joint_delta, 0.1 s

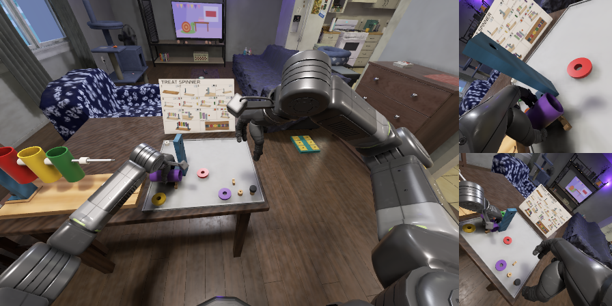R joints 87 55 -49 130 72 -106 63, 417 -214 300, 0 0 -100, 100 1 0, 67, tips 15 6 124, 24 88 125, 6 88 125, -10 41 66, -21 39 60. L joints 62 10 -56 73 27 -72 22, 629 26 45, 6 15 -99, -92 40 0, 48, tips 15 -15 125, 24 -79 126, 6 -78 126, -10 -41 66, -21 -39 60. Torso joints 235. Base. Head -21 37. Camera 122 -33 580, 69 -29 -67, -36 -93 3

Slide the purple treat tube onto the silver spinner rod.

R500500500500500500500501t500500500i500500500m500500500r500500499l500500499 L500500500500500500500484t500501500i500501500m500501499r500500499l500500500 B500500500
